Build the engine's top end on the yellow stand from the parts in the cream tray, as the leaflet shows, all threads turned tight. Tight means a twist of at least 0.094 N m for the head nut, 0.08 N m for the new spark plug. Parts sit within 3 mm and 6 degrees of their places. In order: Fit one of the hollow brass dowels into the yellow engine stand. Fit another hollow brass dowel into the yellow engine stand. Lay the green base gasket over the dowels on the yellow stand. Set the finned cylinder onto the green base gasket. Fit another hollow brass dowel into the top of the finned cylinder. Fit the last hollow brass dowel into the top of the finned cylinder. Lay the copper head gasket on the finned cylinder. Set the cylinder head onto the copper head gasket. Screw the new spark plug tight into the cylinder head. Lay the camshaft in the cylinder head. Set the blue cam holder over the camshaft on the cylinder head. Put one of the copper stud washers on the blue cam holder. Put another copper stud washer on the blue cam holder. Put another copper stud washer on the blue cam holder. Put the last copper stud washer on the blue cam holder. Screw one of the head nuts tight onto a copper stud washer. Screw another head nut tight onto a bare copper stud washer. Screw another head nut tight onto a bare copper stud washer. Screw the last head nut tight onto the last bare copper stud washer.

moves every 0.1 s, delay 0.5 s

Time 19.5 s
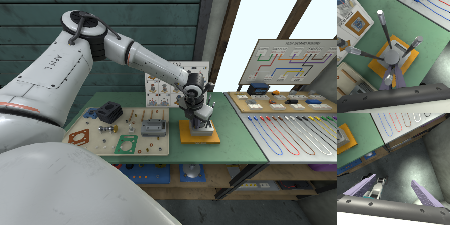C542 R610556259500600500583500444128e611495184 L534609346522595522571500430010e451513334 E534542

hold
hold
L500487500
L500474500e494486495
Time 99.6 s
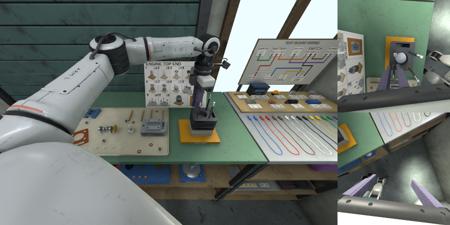C542 R610556259500600500583500444128e611495184 L533588359500600500521500402020e461523335 E534542

L451507495499512500540
L449513494499512500540
L449515493499512501540
L449516493499512501530
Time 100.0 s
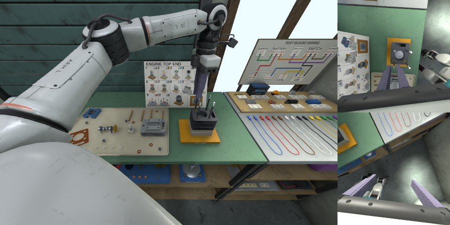C542 R610556259500600500583500444128e611495184 L532572360500600500521500402020e462516333 E534542

L449516493498512501500e451511491
L449516493498512501500
L449515493499512501500
L449515493499512500500
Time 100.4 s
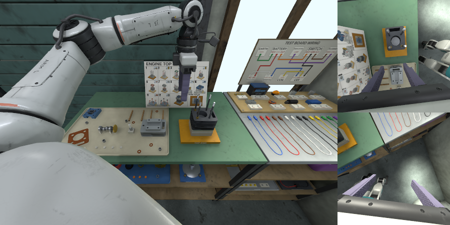C542 R610556259500600500583500444128e611495184 L515570357500600500506500400069e442518335 E534542

L450515493498512500500
L450515493498512501500
L449515493499511501500
L449515493499511501500
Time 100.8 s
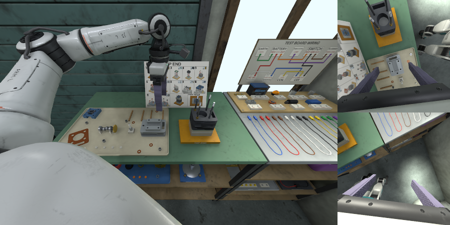C542 R610556259500600500583500444128e611495184 L492577354500600499488498401107e420523331 E534542

L449515494499512500500
L450515494499512500500
L450515493499512501500
L449515493499512501500
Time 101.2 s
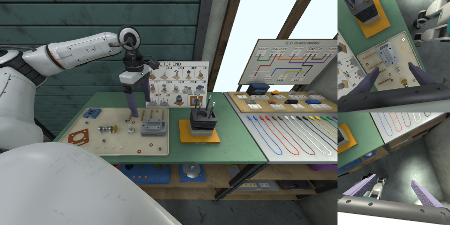C542 R610556259500600500583500444128e611495184 L467584351499600497467497406107e401531322 E534542

L449515493499512500500e481515464
L449515493499512500500e484515465
L450515494499512500500e487512467
L450515494499512500500e489506468
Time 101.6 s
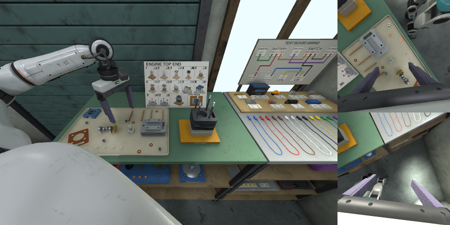C542 R610556259500600500583500444128e611495184 L445591348499600496451496413107e385538307 E534542

L450514493499512500500e491500470
L449514493499512501500e493498473
L450515494499512501500e495502476
L452516494499512500500
